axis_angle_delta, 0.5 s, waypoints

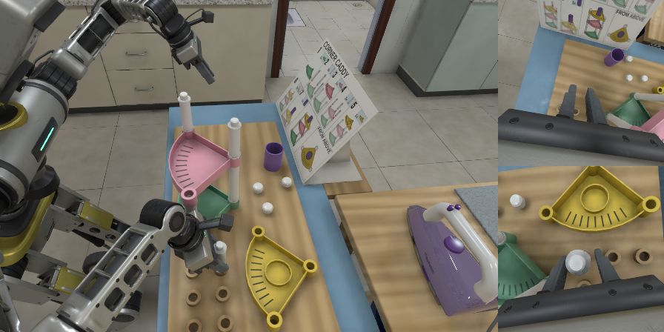R 480 -201 78, 44 11 -89, 24 -97 0, 47. L 459 252 257, 50 4 -87, 8 -100 0, 18. Camera 495 -547 726, 8 69 -72, 100 -7 4

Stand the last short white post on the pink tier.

right position: 0.3 0.1 -1.5; rotation: 0.11 -0.99 0.13 0.2; gripper: 0.7
left position: 0.0 0.0 0.0
